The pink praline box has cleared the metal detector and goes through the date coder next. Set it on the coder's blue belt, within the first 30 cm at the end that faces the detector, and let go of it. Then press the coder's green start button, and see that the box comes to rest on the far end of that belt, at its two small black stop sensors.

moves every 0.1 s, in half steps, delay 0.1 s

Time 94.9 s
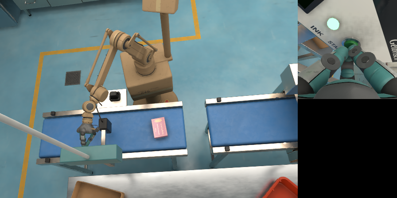C566 R368840328488531406412453496002t500492618i510506620m488507621e428782462

Rt500499500i504502502m498501501
Rt500502499i501501501m501500500
hold
Rt500502499
hold
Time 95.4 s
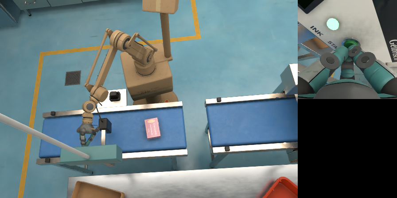C566 R368840328488530405412453496001t500492618i510506620m488507621e428782462

Rt500503498i500500499m503498499
Ri501500500
Rt500502498
hold
R500502496t500500499i502501501m501500500
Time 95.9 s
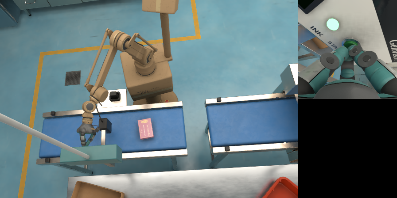C566 R368840328488530405412453496000t500492618i510506620m490506620e428782461

R501502512t500482507i518510507m484509506
R500500534t500458510i543525507m459524507
R497494568t500437503i554531501m447531500
R496488590t500445496i549528493m452528494
R497480598i530518491
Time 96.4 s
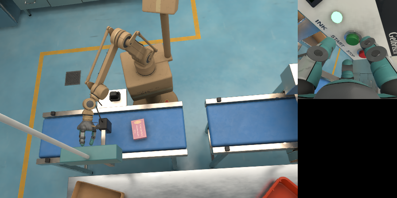C566 R368840335488531406412453496069t500456628i540523628m461522628e430780466

R498474590t500482494
R497476570t500493497i508505496
R497482546
R499490520
Rm497502498
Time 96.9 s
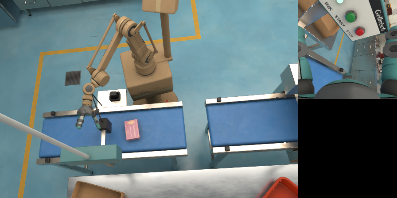C566 R367834355488531406412453496133t500420620i567539621m433538622e438776480

hold
hold
hold
hold
hold
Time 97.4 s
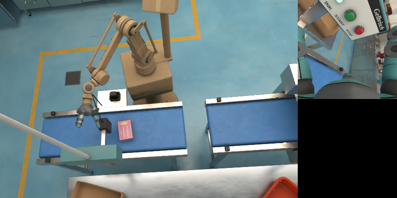C566 R367834356488531406412453496133t500420620i569540620m433538621e438776481

hold
hold
hold
hold
hold
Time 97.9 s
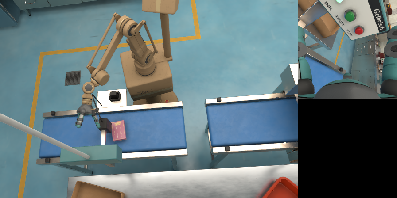C566 R367834356488531406412453496133t500420620i569540620m433538621e438776481

hold
hold
hold
hold
hold
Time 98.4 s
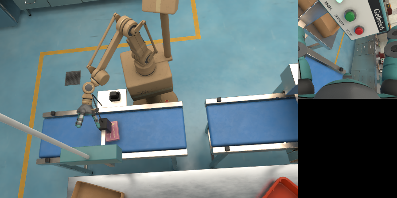C566 R367834356488531406412453496133t500420620i569540620m433538621e438776481

hold
hold
hold
hold
hold
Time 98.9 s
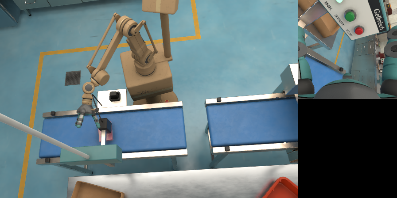C566 R367834356488531406412453496133t500420620i569540620m433539621e438776481

hold
hold
hold
hold
hold
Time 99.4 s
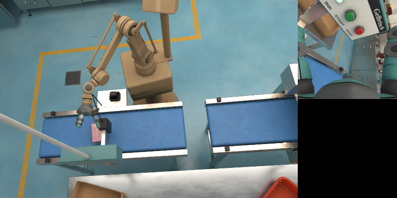C566 R367834356488531406412453496133t500420620i569540620m433539621e438776481

hold
hold
hold
hold
hold
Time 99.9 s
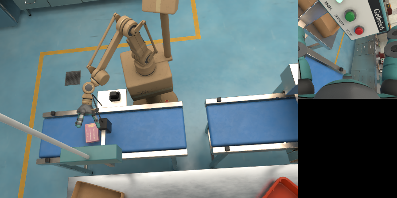C566 R367834356488531406412453496133t500420620i569540620m433539621e438776481

hold
hold
hold
hold
hold
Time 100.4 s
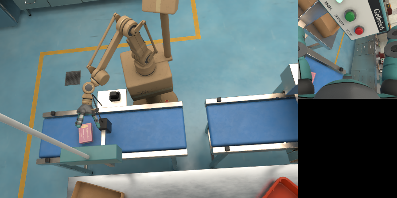C566 R367834356488531406412453496133t500420620i569540620m432539621e438776481

hold
hold
hold
hold
hold
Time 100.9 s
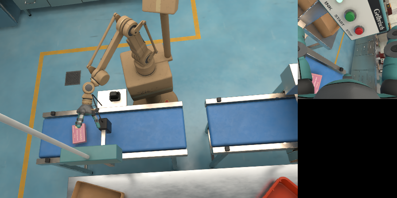C566 R367834356488531406412453496133t500420620i569540620m432539621e438776481

hold
hold
hold
hold
hold
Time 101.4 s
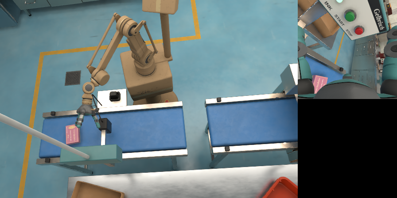C566 R367834356488531406412453496133t500420620i569540620m432539621e438776481

hold
hold
hold
hold
hold
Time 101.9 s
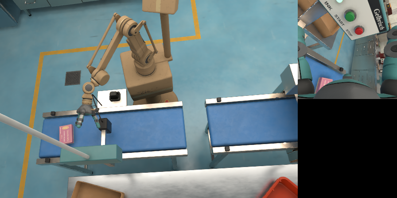C566 R367834356488531406412453496133t500420620i569540620m432539621e438776481

hold
hold
hold
hold
hold
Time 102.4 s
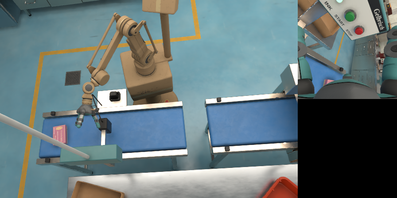C566 R367834356488531406412453496133t500420620i569540620m432539621e438776481

hold
hold
hold
hold
hold
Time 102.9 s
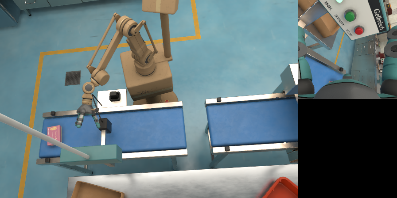C566 R367834356488531406412453496133t500420620i569540620m432539621e438776481

hold
hold
hold
hold
hold
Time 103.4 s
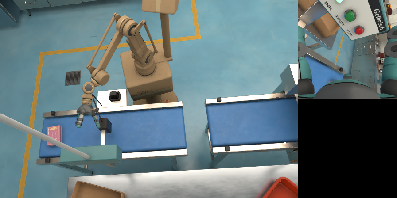C566 R367834356488531406412453496133t500420620i569540620m432539621e438776481

hold
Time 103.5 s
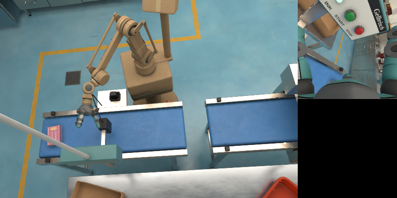C566 R367834356488531406412453496133t500420620i569540620m432539621e438776481

hold
hold
hold
hold
hold
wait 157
done
